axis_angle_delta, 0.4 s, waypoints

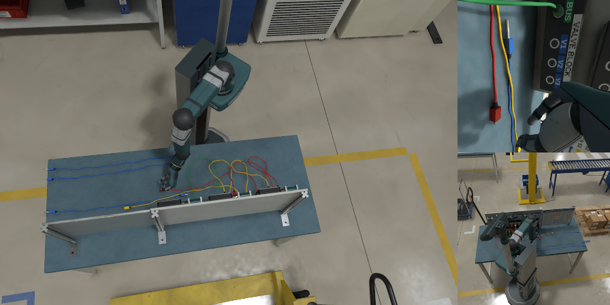R 54 -534 960, -53 -55 -64, 76 -65 -7, 9, tips 15 30 124, 16 64 126, 6 43 75. Base. Camera 479 -889 2802, -11 37 -92, 84 54 11

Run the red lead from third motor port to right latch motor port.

position: 0.7 0.0 -1.7; rotation: 0.00 -0.85 -0.53 6.6; gripper: 0.9; thumb: 0.0 0.0 0.0; index: 0.0 0.0 0.0; middle: 0.0 0.0 -0.1
base: 0.0 0.0 0.0
